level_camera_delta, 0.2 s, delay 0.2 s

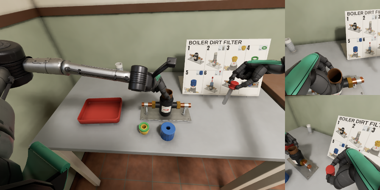R 356 310 392, -59 80 -14, -22 1 97, 10, tips 15 29 124, 15 64 125, 7 45 62, -10 43 56, -22 42 51. L 91 358 406, 55 83 4, 8 0 -100, 25, tips 15 -18 124, 15 -73 125, 6 -44 71, -10 -40 63, -21 -39 56. Base. Head 27 38. Camera 503, -3 67 74, 100 4 0

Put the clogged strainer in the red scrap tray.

R500499500500500500490t501512497i502488497m500500500r500499500l501500500 L500425500500500500485t501488498i501512498m500500496r500500495l500499497 B500500500
